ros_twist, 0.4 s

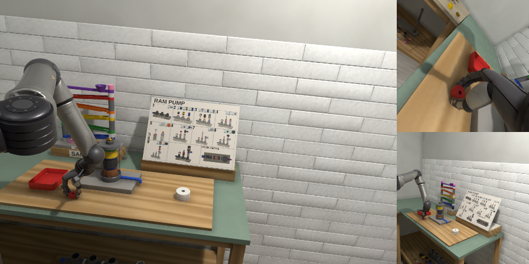R 397 -212 29, -1 0 -100, 69 72 -1, 28, tips 12 19 104, 20 58 105, 5 60 106, -8 36 46. Base. Camera -521 -266 611, 85 -40 -34, -40 -91 9

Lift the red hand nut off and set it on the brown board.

twist: {linear: {x: 0.000, y: 0.002, z: 0.000}, angular: {x: 0.01, y: 0.01, z: -0.01}}
gripper: {position: 0.035}
thumb: {thumb_x: 0.000, thumb_y: -0.015, thumb_z: 0.001}
index: {index_x: 0.000, index_y: 0.011, index_z: 0.001}
middle: {middle_x: 0.000, middle_y: 0.013, middle_z: 0.001}
ring: {ring_x: 0.000, ring_y: 0.000, ring_z: 0.000}
cmd_vel: {linear: {x: 0.000, y: 0.000}, angular: {z: 0.000}}
